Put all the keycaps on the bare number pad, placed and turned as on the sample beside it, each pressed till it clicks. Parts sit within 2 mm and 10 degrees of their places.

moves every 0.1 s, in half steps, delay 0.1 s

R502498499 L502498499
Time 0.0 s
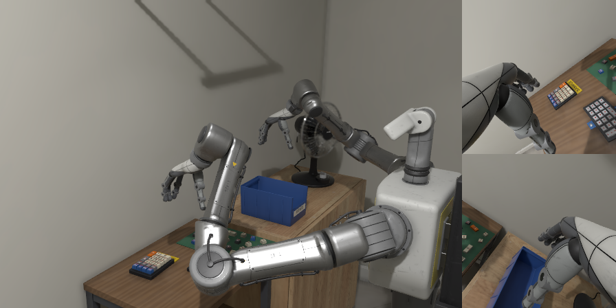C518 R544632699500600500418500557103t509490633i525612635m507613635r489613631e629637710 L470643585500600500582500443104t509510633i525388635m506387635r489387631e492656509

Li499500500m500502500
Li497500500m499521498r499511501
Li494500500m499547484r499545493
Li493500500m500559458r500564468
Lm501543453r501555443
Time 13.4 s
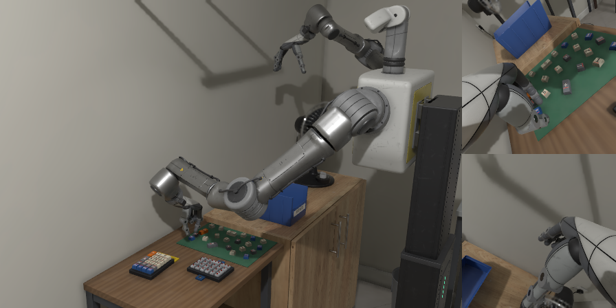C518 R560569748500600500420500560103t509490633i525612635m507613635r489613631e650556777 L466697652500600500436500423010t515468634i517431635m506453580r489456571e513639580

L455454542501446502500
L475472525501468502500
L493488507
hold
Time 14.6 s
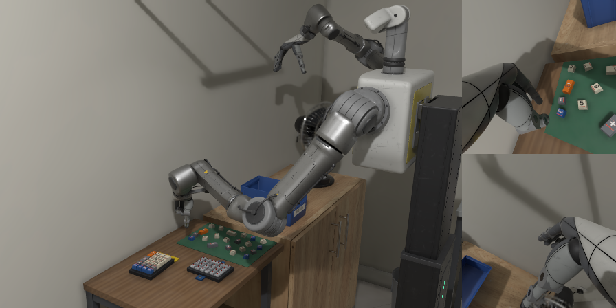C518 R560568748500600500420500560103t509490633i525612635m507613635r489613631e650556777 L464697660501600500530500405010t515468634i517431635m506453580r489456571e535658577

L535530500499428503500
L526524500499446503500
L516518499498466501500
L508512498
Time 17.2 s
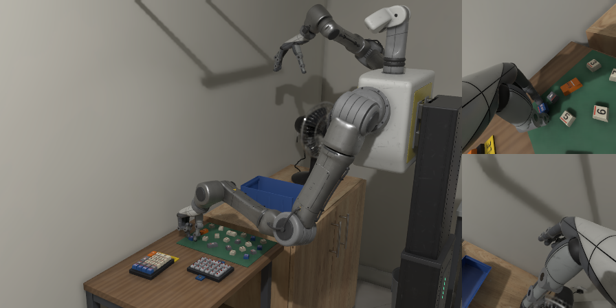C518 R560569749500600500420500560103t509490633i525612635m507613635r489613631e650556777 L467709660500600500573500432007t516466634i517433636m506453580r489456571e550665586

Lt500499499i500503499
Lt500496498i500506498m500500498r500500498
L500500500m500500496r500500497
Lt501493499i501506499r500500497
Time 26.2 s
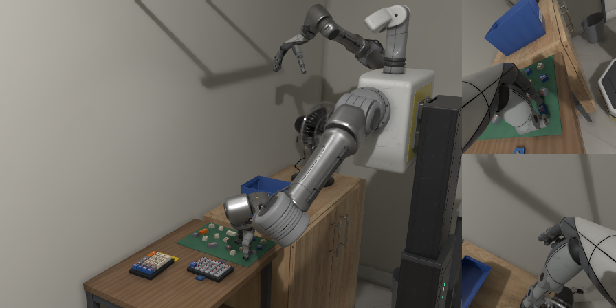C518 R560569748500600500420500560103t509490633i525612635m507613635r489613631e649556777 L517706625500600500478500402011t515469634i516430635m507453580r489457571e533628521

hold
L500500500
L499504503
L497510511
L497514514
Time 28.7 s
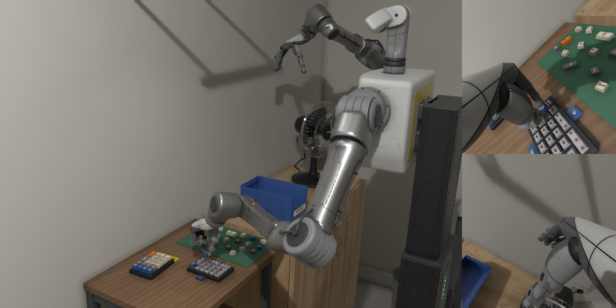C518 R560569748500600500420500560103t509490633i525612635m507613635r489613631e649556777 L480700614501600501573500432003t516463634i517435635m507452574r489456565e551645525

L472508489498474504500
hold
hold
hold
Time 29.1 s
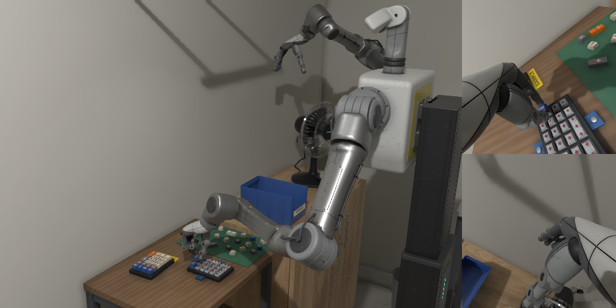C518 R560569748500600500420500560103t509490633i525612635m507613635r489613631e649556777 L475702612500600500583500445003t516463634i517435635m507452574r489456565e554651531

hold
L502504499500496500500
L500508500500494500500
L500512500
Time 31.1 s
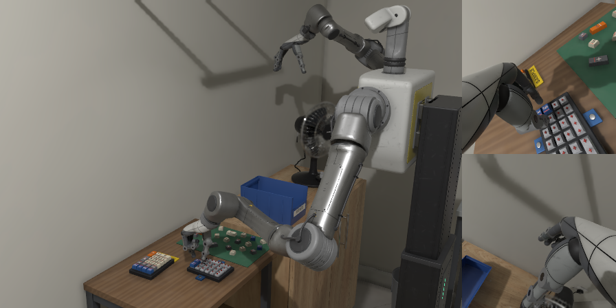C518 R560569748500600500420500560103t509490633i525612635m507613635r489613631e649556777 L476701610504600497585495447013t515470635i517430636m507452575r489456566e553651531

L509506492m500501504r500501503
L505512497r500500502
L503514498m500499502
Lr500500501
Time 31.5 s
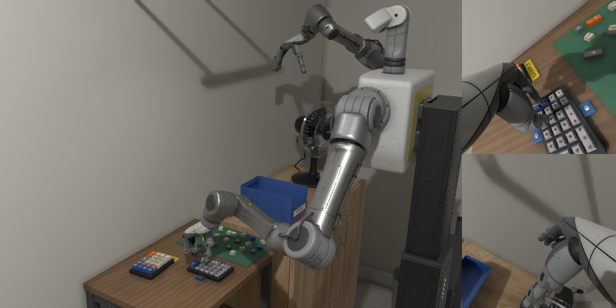C518 R560569748500600500420500560103t509490633i525612635m507613635r489613631e649556777 L478703609509599494584489447011t515469635i516430635m507454579r489457570e552650530

L503508498i500499500
hold
hold
L503496498
L507486500499502498500i500498501
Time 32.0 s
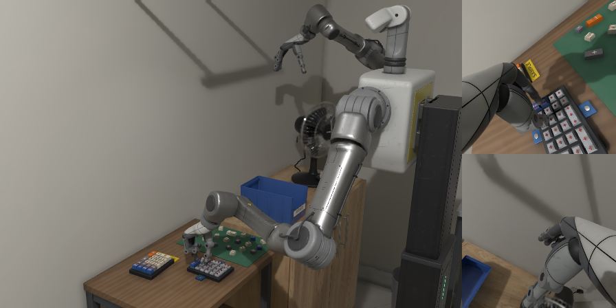C518 R560569748500600500420500560103t509490633i525612635m507613635r489613631e649556777 L478703609508599494584490447011t515469635i516431635m507453580r489457571e552650531

L519478516500512500500
L536476536501526502500
L562484565504544502500i500501500
L583494590505558504500
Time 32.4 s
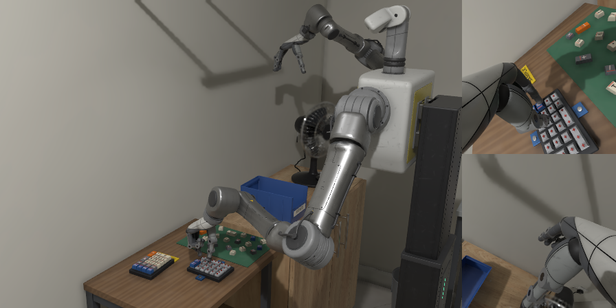C518 R560569748500600500420500560103t509490633i525612635m507613635r489613631e649556777 L482699612508599493579490439012t515469635i517429636m507453580r489457571e551649529

L594498599505564504500
L594498599506566501500
L594498599507568500500
L593500598509568499500
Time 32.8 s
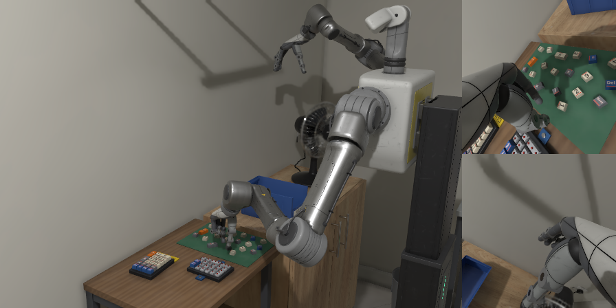C518 R560569748500600500420500560103t509490633i525612635m507613635r489613631e649556777 L501699633502600494544494410012t515469635i517430636m507453580r489457571e546648533

L589508595509564499500
L580520584506558499500
L562528563506542499500
L538530538505526497500
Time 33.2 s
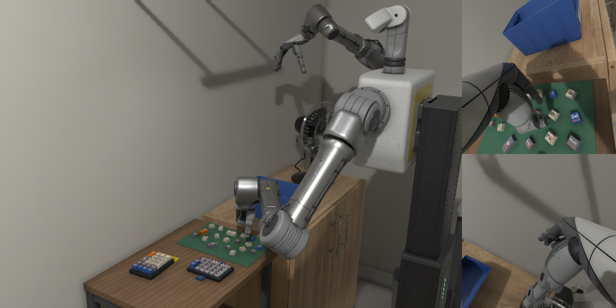C518 R560569748500600500420500560103t509490633i525612635m507613635r489613631e649556777 L519701653499600498498498400012t515469635i517430636m507453580r489457571e536649544

L518520517503514498500
hold
L502500499
hold
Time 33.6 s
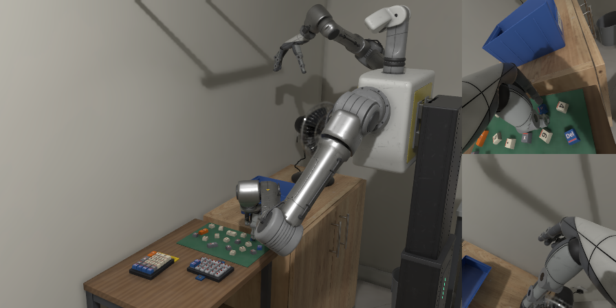C518 R560569748500600500420500560103t509490633i525612635m507613635r489613631e649556777 L524706659500600500485500401012t515469635i517430636m507453580r489457571e534650548

L500500500
L497506507
L496512512
L496514512
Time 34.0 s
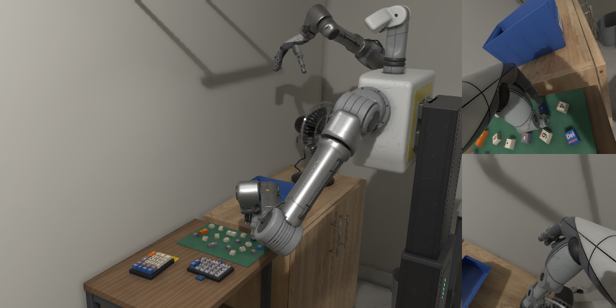C518 R560569748500600500420500560103t509490633i525612635m507613635r489613631e649556777 L524706659500600500485500401012t515469635i517430636m507453580r489457571e534650549

L497512507t501497500i500503500
L501506502t501494500i500506500
L502504499t501494500i500506500
Lt501494500i501507500
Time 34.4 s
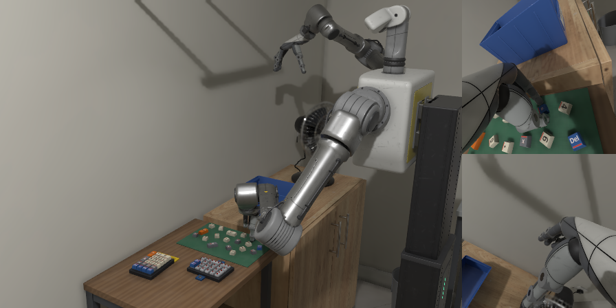C518 R560569748500600500420500560103t509490633i525612635m507613635r489613631e649556777 L523709661500600500485500401008t516467635i517432636m507453580r489457571e534651551

L501500497t500498499i500503499
Lt500494498i501507498m500500498r500500498
Lm500500496r500500497
Lt501493498i501507498r500500497
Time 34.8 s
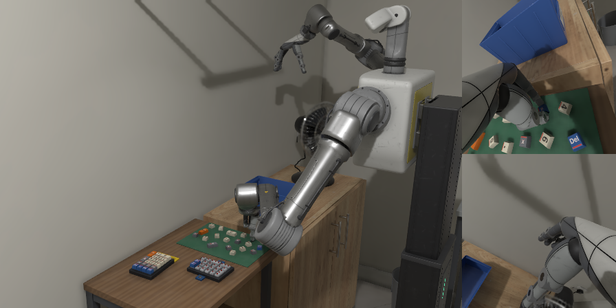C518 R560569748500600500420500560103t509490633i525612635m507613635r489613631e649556777 L523709661500600500485500401004t516465635i517435636m507453580r489457571e534651551

Lm500500497r500500497
L501492497i501507498m500500497r500499497
L501478497
L496470493500492500500
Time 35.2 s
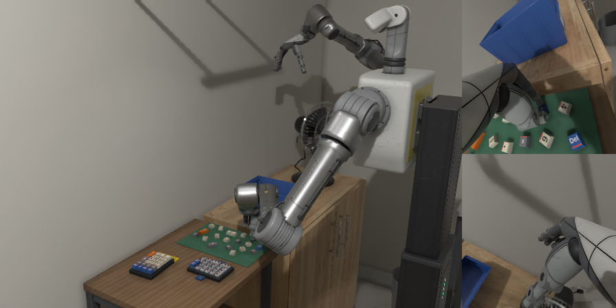C518 R560569748500600500420500560103t509490633i525612635m507613635r489613631e649556777 L523709661500600500485500401003t516464634i517436636m507452575r489456567e534651551

L489474486500478500500
L477484474500458500500
L465492463500436500500e583542482
L456498452500422500500
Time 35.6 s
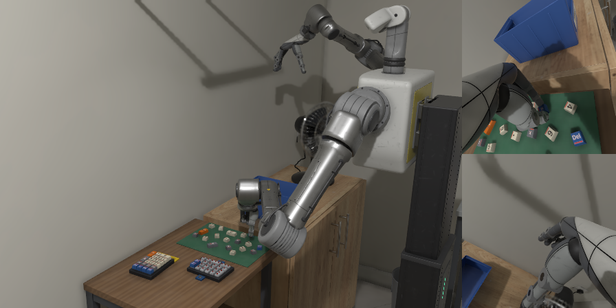C518 R560569748500600500420500560103t509490633i525612635m507613635r489613631e649556777 L520704658500600500502500400003t516464634i517436636m507452574r489456566e539652548

L454500448501416502500
L452500449499416503500
L452500449497416502500
L451498451497414502500
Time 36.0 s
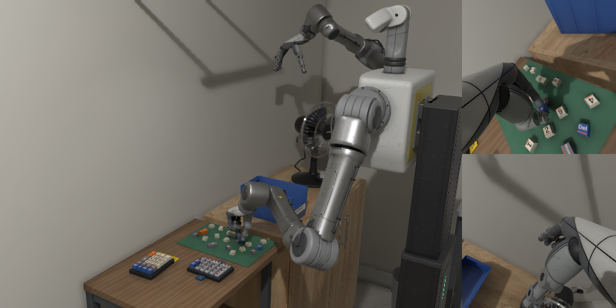C518 R561569748500600500420500560103t509490633i525612635m507613635r489613631e650556777 L510703648501600501558500419003t516464634i517436636m507452574r489456566e560663548

L452494452498414504500
L453490451498416504500
L455488450498416501500e527520575
L453488451498416501500e489510558
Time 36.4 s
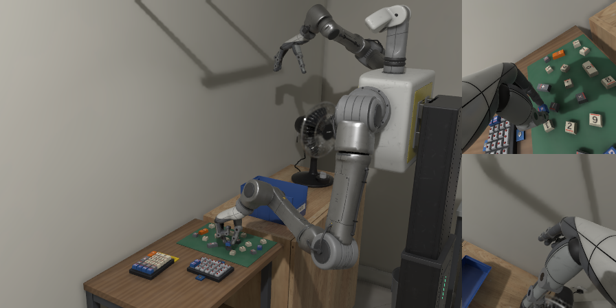C518 R560569749500600500420500560103t509490633i525612635m507613635r489613631e649556777 L499702637501600501595500469003t516464634i517436636m507452574r489456566e576670561

L451488451497416502500e458500542
L450490449496416500500e447496544
L451494451497416499500e445494548
L453498454498418501500e452494560
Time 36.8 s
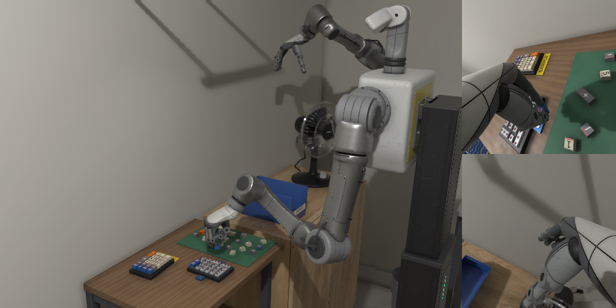C518 R560569749500600500420500560103t509490633i525612635m507613635r489613631e649556777 L489700627501600501595499531003t516464634i517436636m507452574r489456566e571671571

L456502455498422501500e460494569
L465504463497436499500e465492561
L475506475497456499500
L487506487498476501500
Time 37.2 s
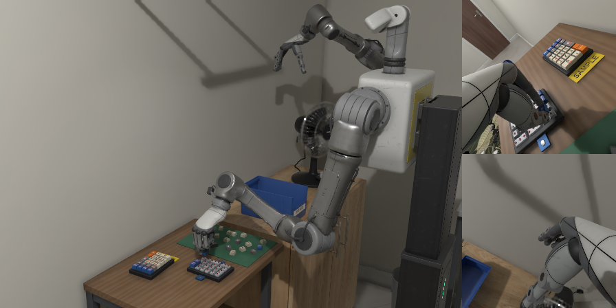C518 R560569749500600500420500560103t509490633i525612635m507613635r489613631e649556777 L479701617500600501564499577003t516464634i517436636m507452574r489456566e563670583

L496504493
L500498496498498501500
L501498497
hold
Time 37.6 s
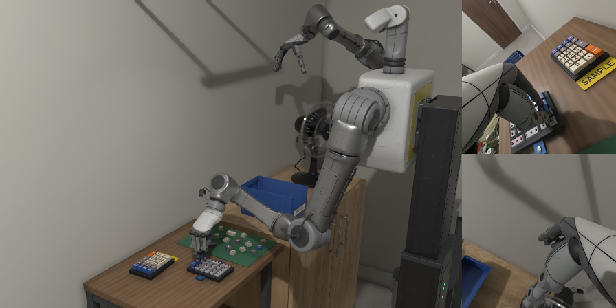C518 R560569748500600500420500560103t509490633i525612635m507613635r489613631e650556777 L477702616500600500555500584003t516464634i517436636m507452574r489456566e561669586

hold
hold
L499498498
hold
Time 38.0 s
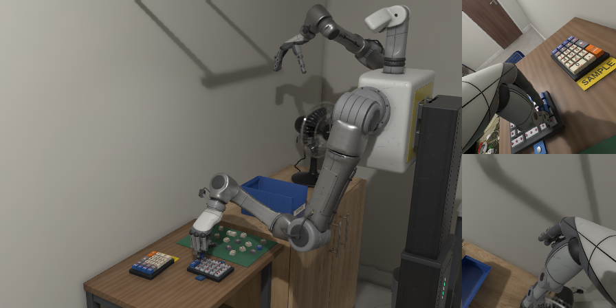C518 R560569749500600500420500560103t509490633i525612635m507613635r489613631e649556777 L477702616500600500555500584003t516464634i517436636m507452574r489456566e561669586

hold
hold
L501502497500498500500
L500506500500494500500
L500506500
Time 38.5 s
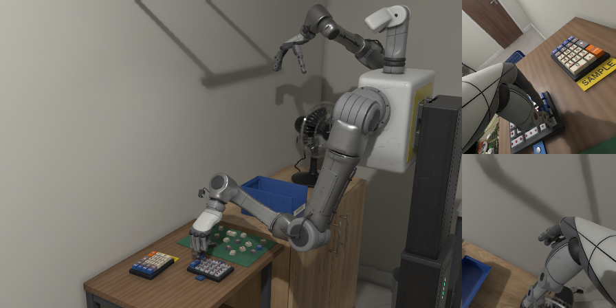C518 R560569748500600500420500560103t509490633i525612635m507613635r489613631e649556777 L477702616500600500554500584003t516464634i517436636m507452574r489456566e561669586

L500506500
hold
L502504499t500495499i501505499m500500499r500500499
Lt500498500i500502500
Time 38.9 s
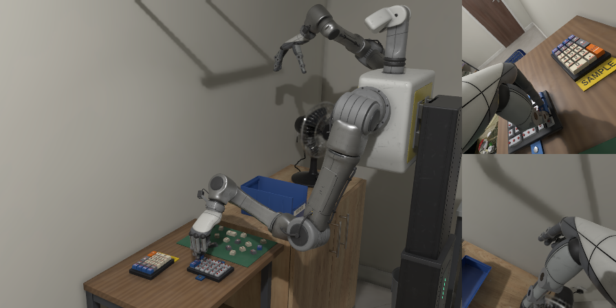C518 R561569748500600500420500560103t509490633i525612635m507613635r489613631e649556777 L477703616500600500553500585003t516464634i517436636m507452574r489456566e561669587

L502502499t500501500i500499500m500500501r500500501
Lm500500501r500500501
L501502497i500498500
Lt500501500
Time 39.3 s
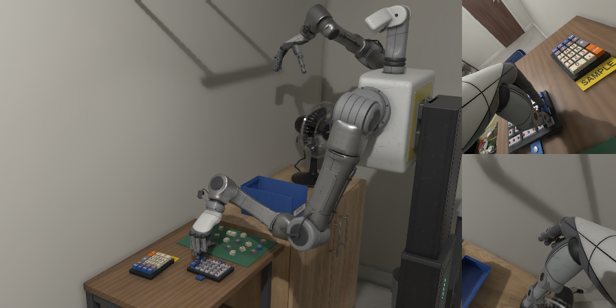C518 R560569749500600500420500560103t509490633i525612635m507613635r489613631e649556777 L477703616499600500553501585006t516466635i517435636m507452574r489456566e561669587

Lt500503500i500496500
Lt499505500i499492500m500500501r500500501
Lm500501503r500501503
L501494497t500501500i499492500m499501504r500501504
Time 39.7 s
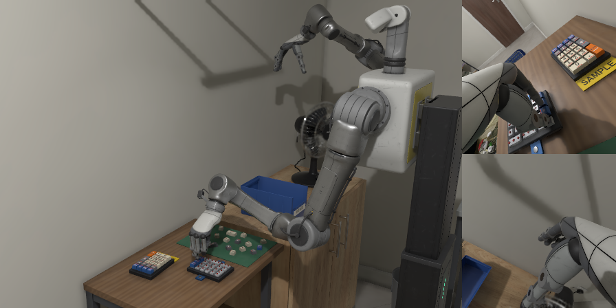C518 R560569749500600500420500560103t509490633i525612635m507613635r489613631e649556777 L477703616500600500553500585011t515469635i517433635m507452575r489456566e561669587

L503484498502500499500m499501504r500501504
L509484504509500495500i500499500m499500502
L517490513517500489500t500499500i500503500m500500502
L517500513515500491500
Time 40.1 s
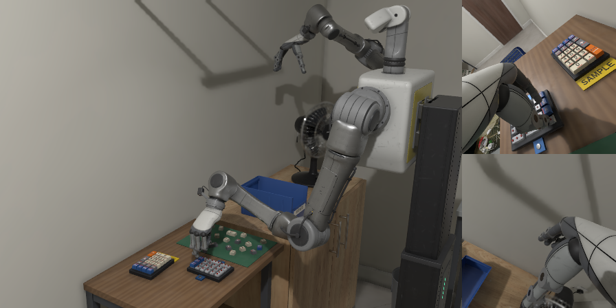C518 R560569748500600500420500560103t509490633i525612635m507613635r489613631e649556777 L478701617502600504553495585013t515470635i516427635m506453579r489457571e561669588

L510506505
L504510502
L502514499
L501510497
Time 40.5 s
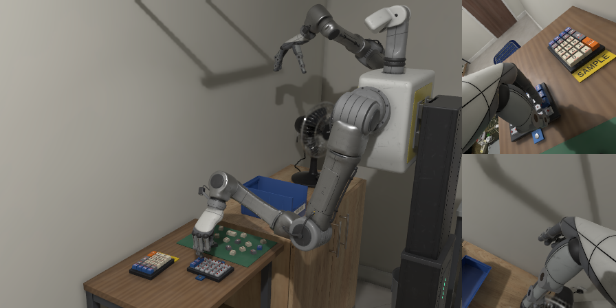C518 R560569749500600500420500560103t509490633i525612635m507613635r489613631e649556777 L480702619505599509552489585011t515469635i516429635m507453580r489457571e563669589

hold
hold
L502494499
L503484501502504499500
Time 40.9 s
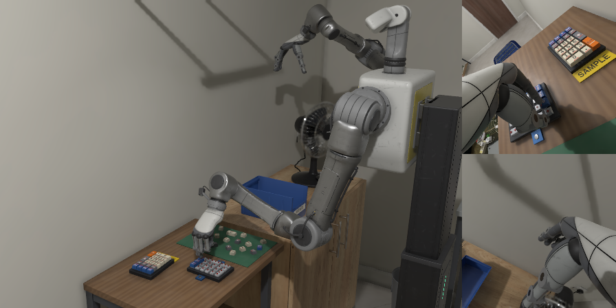C518 R561569749500600500420500560103t509490633i525612635m507613635r489613631e649556777 L480703619505599509552490585011t515469635i517430635m507453580r489457571e563669589

L509478504502516499500
L520478506500532500500e506504468
L536486513498554501500e518506442
L547496518497574502500e527506422
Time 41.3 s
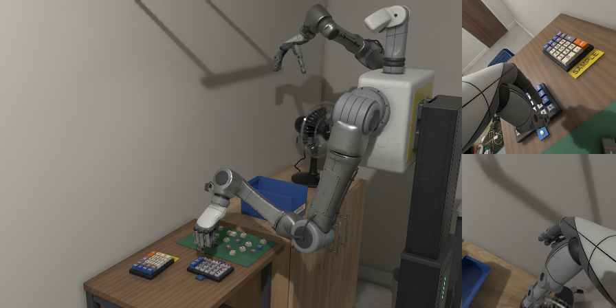C518 R560569749500600500420500560103t509490633i525612635m507613635r489613631e649556777 L483699620507599507566490574011t515469635i516430635m507453580r489457571e564670586

L550500521499584503500e528502412
L553500521501586502500e522496406
L553498521501586502500e514486404
L554500523502586503500e502480405
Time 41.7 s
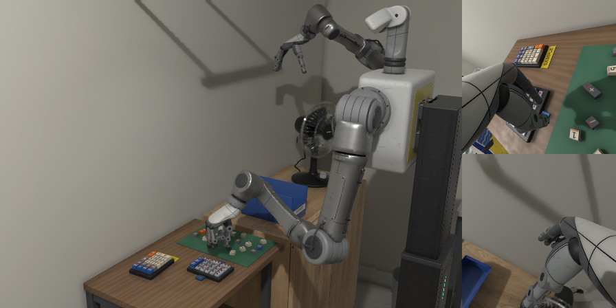C518 R561569748500600500420500560103t509490633i525612635m507613635r489613631e649556777 L494699625507600501597493522011t515469635i516430635m507453580r489457571e570670567

L554500523504586502500e493472405
L553500521504586502500e481466408
L553498521504586502500e467458412
L553500521503586501500e453452421
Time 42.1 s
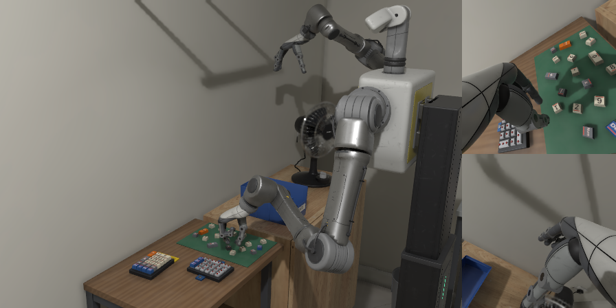C518 R560569748500600500420500560103t509490633i525612635m507613635r489613631e649556777 L506699630504600497591495459011t515469635i516430635m507453580r489457571e569665547

L553498521504584500500e441444428
L553498521506584499500
L552504520506586499500
L552512520506586499500
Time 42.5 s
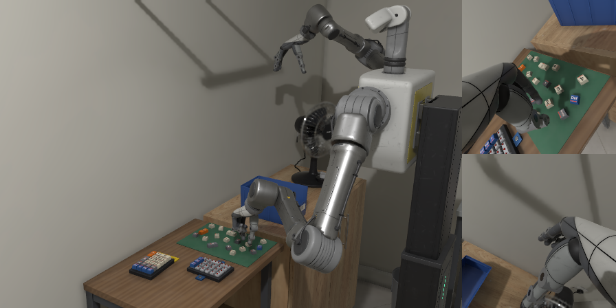C518 R560569748500600500420500560103t509490633i525612635m507613635r489613631e649556777 L517699636501600496548497413011t515469635i516430635m507453580r489457571e557654533

L549518519506582499500
L544520518505574497500
L532522513503554498500
L519520507503534498500
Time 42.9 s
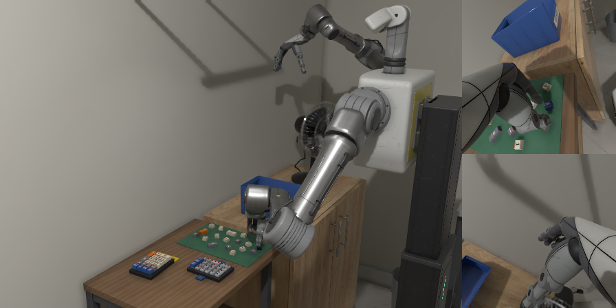C518 R560569748500600500420500560103t509490633i525612635m507613635r489613631e649556777 L527703640499600499493499400011t515469635i516430635m507453580r489457571e538641530

L509512504
L502502499501504497500
hold
L502498499500500500500
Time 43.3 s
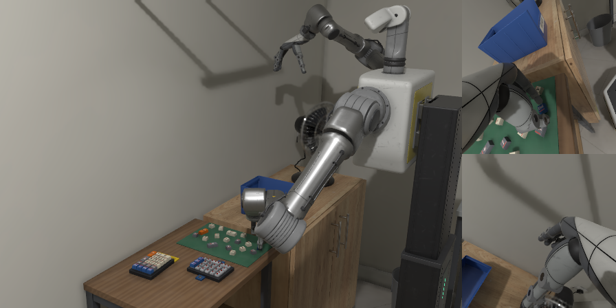C518 R560569748500600500420500560103t509490633i525612635m507613635r489613631e649556777 L529706641500600500482500402011t515469635i516430635m507453580r489457571e533638531

hold
hold
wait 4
L503498501
hold
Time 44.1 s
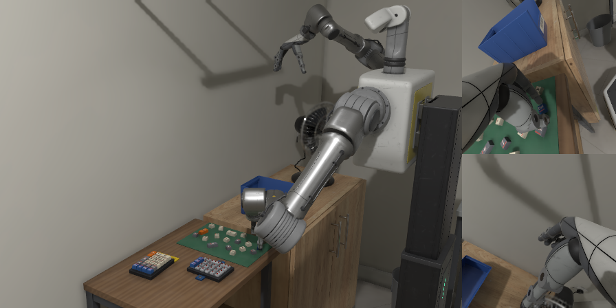C518 R560569748500600500420500560103t509490633i525612635m507613635r489613631e649556777 L529706641500600500482500402011t515469635i516430635m507453580r489457571e533638531

hold
hold
L499508506
L496514512
L496514512
